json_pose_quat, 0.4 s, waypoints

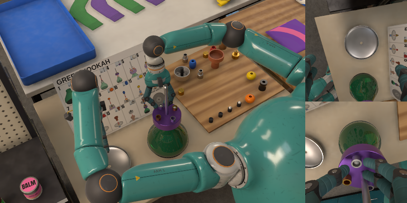R 449 146 214, -21 10 -97, -41 -91 0, 21, tips 0 -19 145, 12 19 146, -12 18 146. L 453 404 274, 1 0 -100, 93 -36 1, 126, tips 0 75 145, 12 -74 147, -12 -74 147. Base. Camera -228 661 1231, 53 -37 -76, -63 -78 -5
{"right": {"position": [0.449, 0.146, 0.214], "rotation": [0.026, -0.971, 0.206, 0.115], "gripper": 0.021, "thumb": [0.000, -0.019, 0.145], "index": [0.012, 0.019, 0.146], "middle": [-0.012, 0.018, 0.146]}, "left": {"position": [0.453, 0.404, 0.274], "rotation": [0.001, 0.824, 0.567, 0.003], "gripper": 0.126, "thumb": [0.000, 0.075, 0.145], "index": [0.012, -0.074, 0.147], "middle": [-0.012, -0.074, 0.147]}, "base": [0.000, 0.000, 0.000]}

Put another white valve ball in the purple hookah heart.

{"right": {"position": [0.456, 0.138, 0.248], "rotation": [0.025, -0.974, 0.195, 0.115], "gripper": 0.022, "middle": [-0.012, 0.019, 0.146]}}
